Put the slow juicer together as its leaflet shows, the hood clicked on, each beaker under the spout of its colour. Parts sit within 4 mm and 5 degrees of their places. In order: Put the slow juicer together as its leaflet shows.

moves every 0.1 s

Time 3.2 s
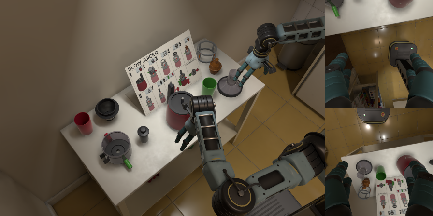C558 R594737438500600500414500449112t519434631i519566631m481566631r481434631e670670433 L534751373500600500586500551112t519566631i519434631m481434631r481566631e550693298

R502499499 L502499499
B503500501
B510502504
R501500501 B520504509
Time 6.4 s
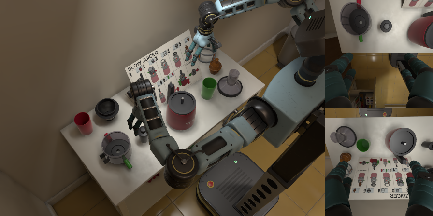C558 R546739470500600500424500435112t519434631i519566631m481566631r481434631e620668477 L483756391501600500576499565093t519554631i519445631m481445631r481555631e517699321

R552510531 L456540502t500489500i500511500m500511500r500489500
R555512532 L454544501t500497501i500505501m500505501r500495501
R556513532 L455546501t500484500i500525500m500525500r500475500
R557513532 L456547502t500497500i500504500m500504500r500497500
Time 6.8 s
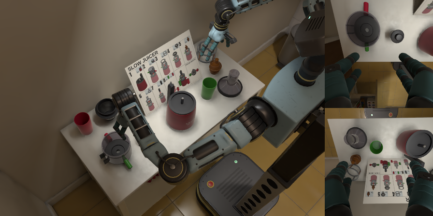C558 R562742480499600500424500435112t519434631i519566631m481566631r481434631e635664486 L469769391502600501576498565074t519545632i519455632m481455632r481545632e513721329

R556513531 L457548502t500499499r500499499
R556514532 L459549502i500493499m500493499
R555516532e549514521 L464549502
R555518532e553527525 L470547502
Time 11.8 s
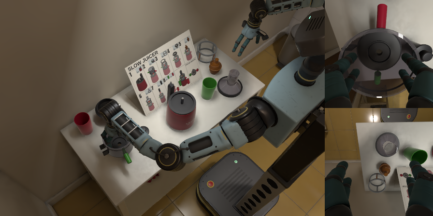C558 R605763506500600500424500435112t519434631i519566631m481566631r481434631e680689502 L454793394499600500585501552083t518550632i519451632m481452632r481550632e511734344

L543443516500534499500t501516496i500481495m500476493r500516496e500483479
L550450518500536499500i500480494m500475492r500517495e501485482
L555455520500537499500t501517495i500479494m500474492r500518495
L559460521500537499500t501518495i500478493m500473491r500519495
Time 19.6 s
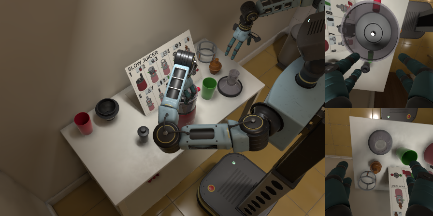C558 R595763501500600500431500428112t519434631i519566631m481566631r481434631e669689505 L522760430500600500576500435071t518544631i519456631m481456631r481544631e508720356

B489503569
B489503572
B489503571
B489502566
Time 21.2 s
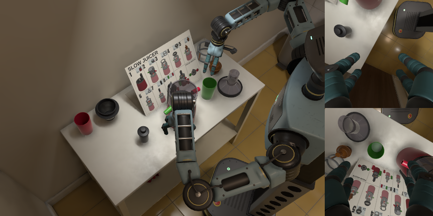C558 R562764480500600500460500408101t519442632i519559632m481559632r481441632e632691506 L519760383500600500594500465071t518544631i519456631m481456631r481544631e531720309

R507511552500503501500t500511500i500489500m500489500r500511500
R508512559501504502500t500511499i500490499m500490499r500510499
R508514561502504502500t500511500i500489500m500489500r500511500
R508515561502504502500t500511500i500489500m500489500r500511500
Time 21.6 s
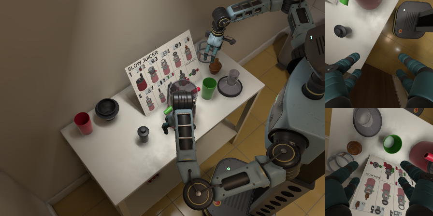C558 R564768500498600500456499410075t519455631i519547631m481547631r481453631e639697507 L519760383500600500594500465071t518544631i519456631m481456631r481544631e531721309

R507517562502504501500t500505500i500488500m500488500r500512500
R507519562502505502500t500505500i500496500m500496500r500504500
R507521561502505502500t500504500i500496500m500496500r500504500
R507523560502505502500t500505500i500494500m500494500r500506500
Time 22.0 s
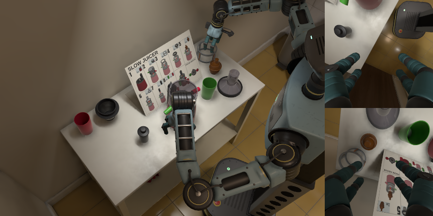C558 R566774518497600501452499412062t519461631i519540631m481540631r481460631e642700508 L519760383500600500594500465071t518544631i519456631m481456631r481544631e531721309

R507525559502504502500t500514498i500478497m500478497r500522497
R507528557503504502500t500505499i500493499m500493499r500507499
R506532554503504502500t500497500i500504500m500504500r500496500
R506537550503505502500i500510501m500510501r500490501
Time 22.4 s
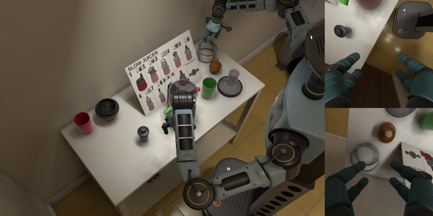C558 R568784538495600502448499415045t519468630i519529630m481529630r481471630e637704508 L519760383500600500594500465071t518544631i519456631m481456631r481544631e531721309

R505543545503504502500
R504547537503504502500
R502547527
R501539515
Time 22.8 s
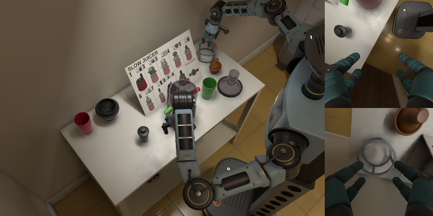C558 R569801553494600504444500417057t519463631i519536631m481536631r481464631e627712506 L519760383500600500594500465071t518544631i519456631m481456631r481544631e531720309

R500529507
R500516501
R500507499501501501500
hold
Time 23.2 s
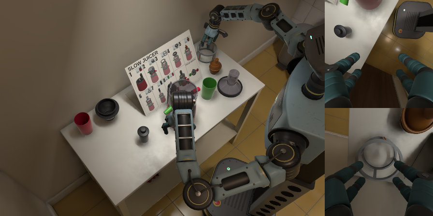C558 R569807554493600505443500418057t519463631i519536631m481536631r481464631e623717505 L519760383500600500594500465071t518544631i519456631m481456631r481544631e531720309

hold
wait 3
R501498498
R501497497
hold
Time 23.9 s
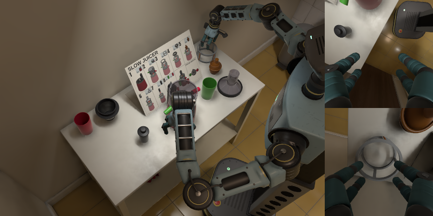C558 R569807554493600505443500418057t519463631i519536631m481536631r481464631e623717505 L519760383500600500594500465071t518544631i519456631m481456631r481544631e531721309

hold
R500499498
hold
hold
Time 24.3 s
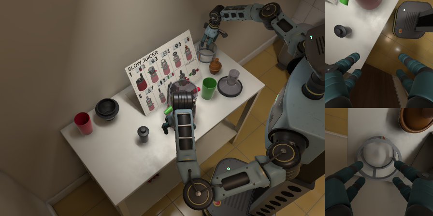C558 R569807554493600505443500418057t519463631i519536631m481536631r481464631e623717505 L519760383500600500594500465071t518544631i519456631m481456631r481544631e531721309

R501508499
R501516499500499500500
R501523499
R500525500
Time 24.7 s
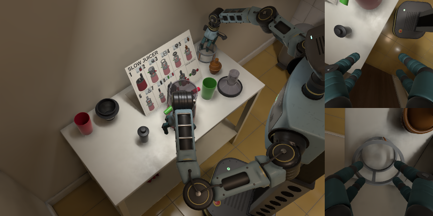C558 R569812554493600505444500417057t519463631i519536631m481536631r481464631e621720503 L519760383500600500594500465071t518544631i519456631m481456631r481544631e531720309

R501524500
R501519499
R501512498
hold
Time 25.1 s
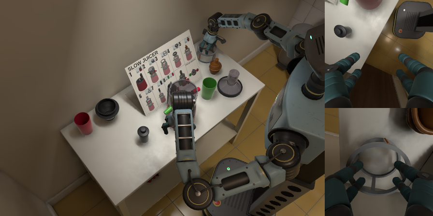C558 R569819554493600505444500417057t519463631i519536631m481536631r481464631e616727500 L519760383500600500594500465071t518544631i519456631m481456631r481544631e531720309

hold
hold
hold
R501500499t500489500i500511500m500511500r500489500
R501501499
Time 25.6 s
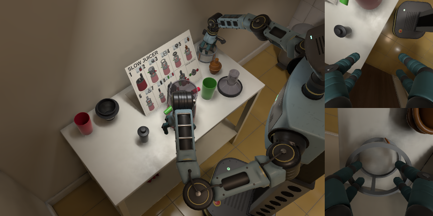C558 R569819555493600505444500417062t519460631i519539631m481539631r481460631e616728499 L519760383500600500594500465071t518544631i519456631m481456631r481544631e531720309

R501502498
Rt500491500i500511500m500510500r500492500
Rt500489499i500513499m500512499r500491499
Rt500488499i500514499m500514499r500490499
Rt500487499i500516498m500515498r500488498
R501501499t500486499i500518498m500517498r500487498
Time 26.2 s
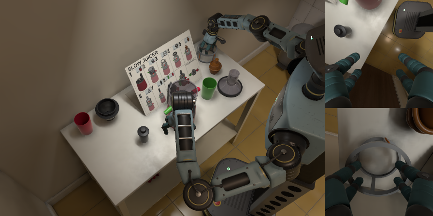C558 R569819554493600505444500417063t518459631i519538632m481539631r481459631e615729498 L519760383500600500594500465071t518544631i519456631m481456631r481544631e531721309

R501500499t500484499i500520498m500519498r500486499
R501497499t500483498i500522497m500521497r500485498
R502486499t500482498i500524497m500522497r500484498
R501473498t500481497i500526496m500524496r500483497
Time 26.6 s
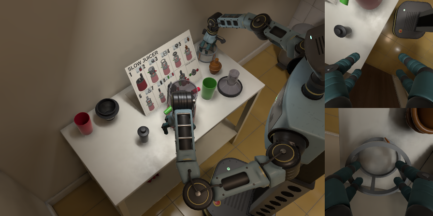C558 R569817555493600505444500417066t518458632i519539632m481539631r481459631e616727500 L519760383500600500594500465071t518544631i519456631m481456631r481544631e531721309

R501455497500498500500t501480496i500527495m500526496r500482497
R501442495500496500500t501481496i500526494m500527495r500480497
R500434493500492500500t502481496i500526494m500528495r500480497
R499431491499488499500t502480496i500527494m500529495r500479497e523462509
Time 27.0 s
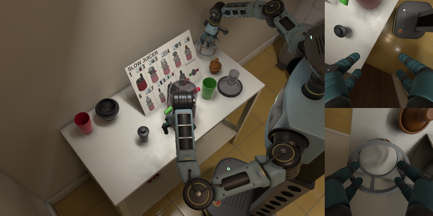C558 R569802554493600505447501415070t518456631i519542631m481540631r481458631e626714506 L519760383500600500594500465071t518544631i519456631m481456631r481544631e531720309

R497431488499483499500t502479496i500528494m500530494r500478496
R495431484499480499500i500529493m500532493r500477496
R493433480499479499500t502478495i500530493m500533493r500475496
R491434475499478498500t503477495i500531492m500534492r500474495
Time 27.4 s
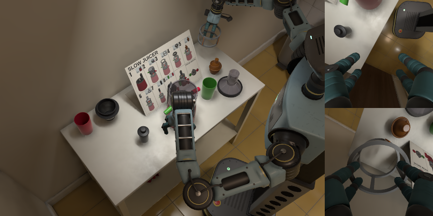C558 R567779549493600503466500406070t518456631i519542631m481540631r481458631e634703507 L519760383500600500594500465071t518544631i519456631m481456631r481544631e531721309

R489437470499478498500t503476495i500532492m500536491r500473495
R487440465499478498500t503476494m500537490r500472494
R485445459499478498500t503475494i500534491m500538490r500471494
R483449453500478498500t503474494m500540489r500470493
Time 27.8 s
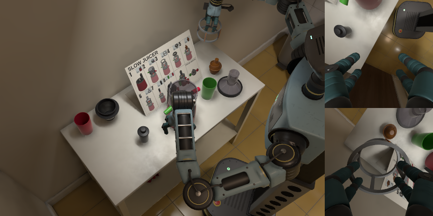C558 R562756537494600501494500400070t518456631i519542631m481540631r481458631e636698507 L519760383500600500594500465071t518544631i519456631m481456631r481544631e531721309

R481455448500478498500i500535491m500541489r500469493e492482496
R479461444500478499500t504473493i500536489m500542487r500468492e488483496
R478469441499478498500t504472493i500537489m500544487r500467492e482484495
R477474438499478498500t504471493i500538489m500545486r500466492e479485494
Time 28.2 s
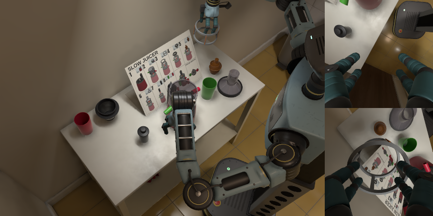C558 R556745521495600500516501401070t518457631i519542631m481540631r481458631e634692506 L519760383500600500594500465071t518544631i519456631m481456631r481544631e531720309

R476481436499478498500t504471492i500539488m500546485r500465491e476487493
R476486435499478499500t505470492i500540488r500464490e473488492
R476491434500478499500t505469492i500541487m500547484r500463490e470488490
R476495434500478499500t505469491i500542487m500548483r500462489e467489488
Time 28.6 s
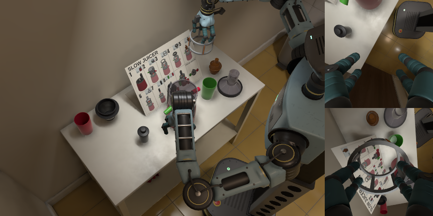C558 R548740499498600500541501409070t518457631i519542631m481540631r481458631e626688503 L519760383500600500594500465071t518544631i519456631m481456631r481544631e531720309

R475499433500478499500t505468491i500542486r500461489e464489485
R475502433500478499500t505467491i500543486m500549483r500460488e461493483
R475505434500478499500t506466490i500544485m500549482r500459487e460495481
R476508434500478499500r500458487e458497478
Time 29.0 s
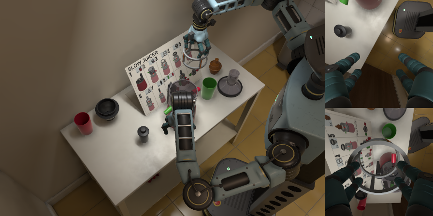C558 R539740477499600500563501422070t518457631i519542631m481540631r481458631e614685498 L519760383500600500594500465071t518544631i519456631m481456631r481544631e531721309

R476511435500479499500r500457486e458499475
R476512435500481500500i500545484r500456485e458501472
R477513437499485500500t506465490e460503470
R479513442499490500500i500546483r500455484
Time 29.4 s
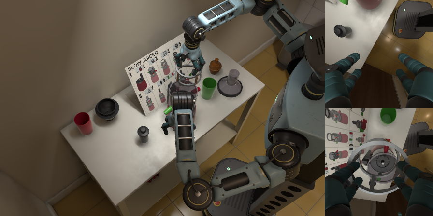C558 R530745453501600501580500440070t518456631i519542631m481540631r481458631e600684489 L519760383500600500594500465071t518544631i519456631m481456631r481544631e531720309

R484512454499494500500t507465490
R489508467t507465489r500454483
R495505482i500547483r500454483
Rr500453482
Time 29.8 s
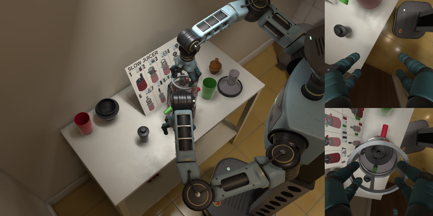C558 R526748442501600501582500443070t518456631i519542631m481540631r481458631e592685481 L519760383500600500594500465071t518544631i519456631m481456631r481544631e531721309

hold
Rt508465489
hold
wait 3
R502500501
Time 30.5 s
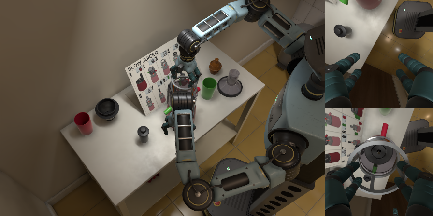C558 R526748442500600500582500443070t518456631i519542631m481540631r481457631e592685481 L519760383500600500594500465071t518544631i519456631m481456631r481544631e531721309

R502500502
Rt509465489
hold
hold
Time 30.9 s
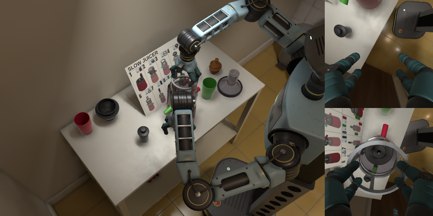C558 R526748442500600500582500443069t519456632i519541631m481539631r481457631e592686482 L519760383500600500594500465071t518544631i519456631m481456631r481544631e531721309

hold
hold
hold
Rt507465489
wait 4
R502501499499498501500
R502502497498495501500
R502507497498494501500t506465489
R502512498
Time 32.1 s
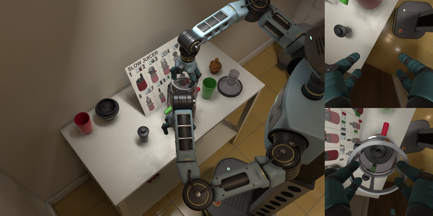C558 R526749442500600499584499446069t519456631i519541631m481539631r481457631e592686482 L519760383500600500594500465071t518544631i519456631m481456631r481544631e531721309

R502516499
R502517500
R502513500
hold
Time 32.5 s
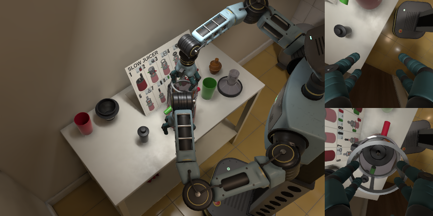C558 R527755441500600498585499447069t519456631i519541631m481539631r481457631e592689483 L519760383500600500594500465071t518544631i519456631m481456631r481544631e531721309

R501502500
Rt505465489
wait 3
R501505500
R501515500
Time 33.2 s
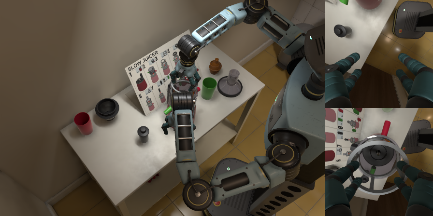C558 R527756441500600498585499447069t519456631i519541631m481539631r481457631e591689483 L519760383500600500594500465071t518544631i519456631m481456631r481544631e531721309

R502527500
R502535500
R502538500
R501534500
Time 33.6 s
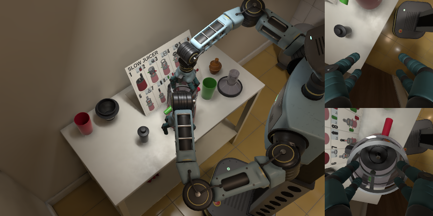C558 R527766441500600498585499447069t519456631i519541631m481539631r481457631e590694483 L519760383500600500594500465071t518544631i519456631m481456631r481544631e531721309

R501528500t504465490
R501519500
R502513500
R502510500t504465489
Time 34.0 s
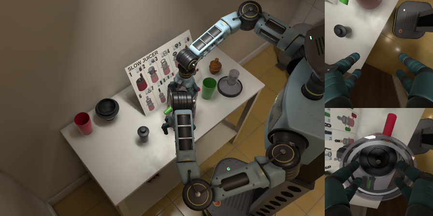C558 R526774441500600498585499447069t519456632i519541631m481539631r481457631e589698482 L519760383500600500594500465071t518544631i519456631m481456631r481544631e531721309

R502507500
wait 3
Rt503465490
hold
R501501500t501492499i500511499m500512499r500489498
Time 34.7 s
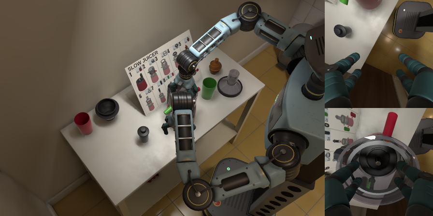C558 R527776442500600498585499447069t519456632i519541631m481539631r481457631e589699482 L519760383500600500594500465071t518544631i519456631m481456631r481544631e531721309

Rt500500499i500499500m500501500r500500499
Rt500503500i500497500m500498500r500503500
Rt500504500i500496500m500497500r500505500
R501498500t500505500i500495500r500506500
R501488500t500504500r500505500
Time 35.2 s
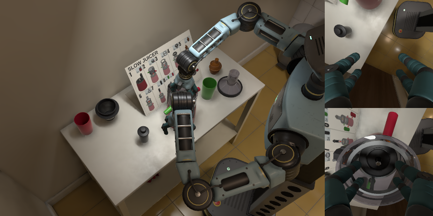C558 R526776442500600498585499447061t519461631i519537631m481537631r481462631e589699482 L519760383500600500594500465071t518544631i519456631m481456631r481544631e531721309

R502478500t500505500
R502471500t500511499i500483497m500482497r500517498
R502470500t500502500i500499500m500499500r500501500
R501475499
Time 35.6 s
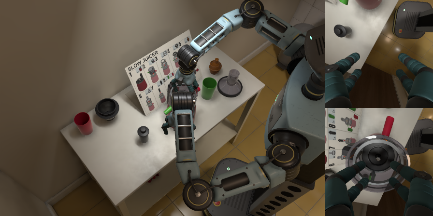C558 R527767441499600498585500447047t519467631i519530631m481530630r481470630e590695483 L519760383500600500594500465071t518544631i519456631m481456631r481544631e531721309

R501482500
hold
Ri500502500
hold
hold
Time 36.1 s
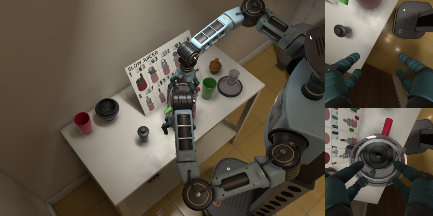C558 R527764442500600498585499447055t519465631i519535631m481535631r481465631e590693483 L519760383500600500594500465071t518544631i519456631m481456631r481544631e531721309

B500500498
B500502492
B500506483
B500509472
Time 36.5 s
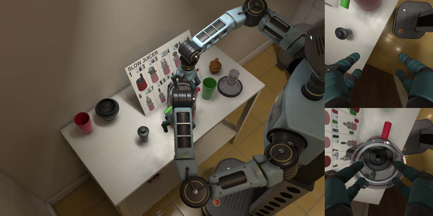C558 R528764444499600498583499444055t519465631i519535631m481535631r481465631e593693483 L518760386500600500593500462071t518544631i519456631m481456631r481544631e529721311

B501512461
R501499499 B501515452
B501518444
B501520436
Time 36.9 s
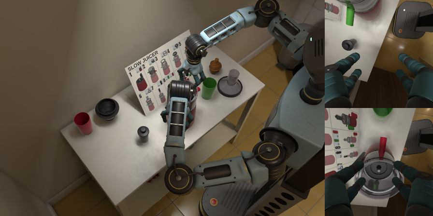C558 R536764453499600498574499433055t519465631i519535631m481535631r481465631e604693482 L517760397500600500586500449071t518544631i519456631m481456631r481544631e518721320

B502522430
B502523425
B502524421
B502525419
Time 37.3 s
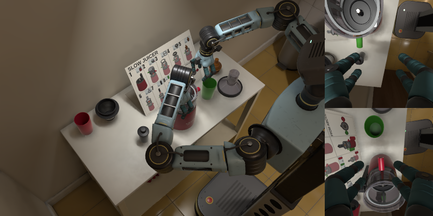C558 R550764464499600498557499418055t519465631i519535631m481535631r481465631e623693478 L519760414500600500572500431071t518544631i519456631m481456631r481544631e503721339

B502525418
B502525419
B502525421
B502524425
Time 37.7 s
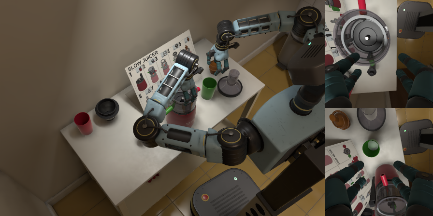C558 R567764473498600499536499407055t519465631i519535631m481535631r481465631e641693469 L526760431500600500554500416071t518544631i519456631m481456631r481544631e492721362

B502522430
B502519436
B501517443
B501515452
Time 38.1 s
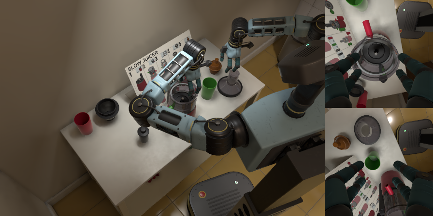C558 R582764476498600499518499402055t519465631i519535631m481535631r481465631e654693458 L533760443500600500537500407071t518544631i519456631m481456631r481544631e487721382

B500512461
B500509471
B500506481
B500503491
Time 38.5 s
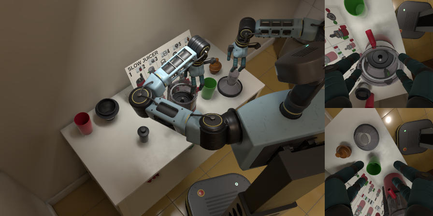C558 R588764477498600499511499401055t519465631i519535631m481535631r481465631e660693452 L537760447500600500530500405071t518544631i519456631m481456631r481544631e486721392

hold
hold
hold
L489498499500499500500t500511500i500489500m500489500r500511500
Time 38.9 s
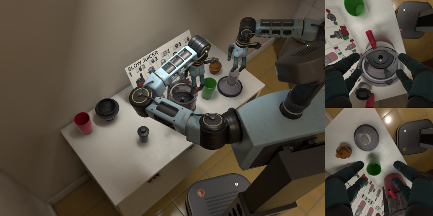C558 R588764477498600499511499401055t519465631i519535631m481535631r481465631e660693452 L537760447500600500530500405072t518544631i519456631m481456631r481544631e486721392

L474497498500497500500t500516500i500483500m500484500r500516500
L456496498500492499500
L444496498501486499500
L436496498501478498500
